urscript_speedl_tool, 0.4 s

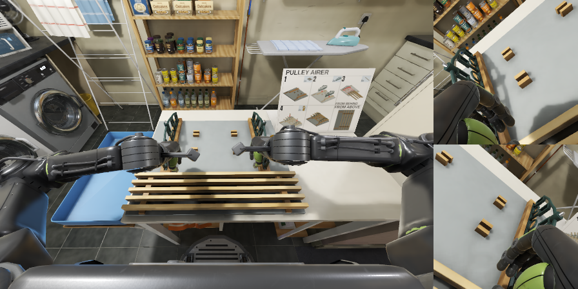R 134 427 284, 0 100 -3, -2 3 100, 18, tips 15 30 124, 21 63 125, 4 63 125, -12 64 121, -28 66 110. L -141 438 272, 0 100 -3, 1 -3 -100, 17, tips 15 -31 124, 21 -63 126, 4 -63 125, -13 -64 122, -27 -66 109. Base. Head 0 50. Camera 545, 0 77 64, 100 0 0

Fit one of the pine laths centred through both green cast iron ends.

speedl(in_tool([0.008, -0.020, 0.022, 0.00, 0.00, 0.02]), a=5) # right
rq_move(208) # right
set_thumb([0.000, 0.000, 0.000]) # right
set_index([0.000, 0.000, 0.000]) # right
set_middle([0.000, 0.000, 0.000]) # right
set_ring([0.000, 0.000, 0.000]) # right
set_little([0.000, 0.000, 0.000]) # right
speedl(in_tool([0.001, 0.001, 0.001, 0.00, 0.00, 0.00]), a=5) # left
rq_move(208) # left
set_thumb([0.000, 0.000, 0.000]) # left
set_index([0.000, 0.000, 0.000]) # left
set_middle([0.000, 0.000, 0.000]) # left
set_ring([0.000, 0.000, 0.000]) # left
set_little([0.000, 0.000, 0.000]) # left
set_base([0.000, 0.000, 0.000])
set_head([0.00, 0.00])
